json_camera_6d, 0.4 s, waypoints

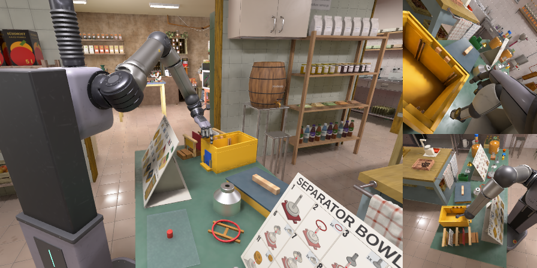R 27 23 997, 8 92 37, 47 29 -83, 47, tips 13 -1 104, 13 80 105, 5 37 62, -8 34 55. Base. Camera 517, -1 -94 -34
{"arm": {"position": [0.027, 0.023, 0.997], "rotation": [0.878, -0.242, 0.412, 0.471, 0.295, -0.831], "gripper": 0.047, "thumb": [0.013, -0.001, 0.104], "index": [0.013, 0.080, 0.105], "middle": [0.005, 0.037, 0.062], "ring": [-0.008, 0.034, 0.055]}, "base": [0.000, 0.000, 0.000]}

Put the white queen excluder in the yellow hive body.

{"arm": {"position": [0.061, 0.039, 1.022], "rotation": [0.882, -0.172, 0.440, 0.472, 0.292, -0.832], "gripper": 0.047, "thumb": [0.013, -0.001, 0.104], "index": [0.013, 0.080, 0.105], "middle": [0.005, 0.037, 0.062], "ring": [-0.008, 0.034, 0.055]}, "base": [0.000, 0.000, 0.000]}
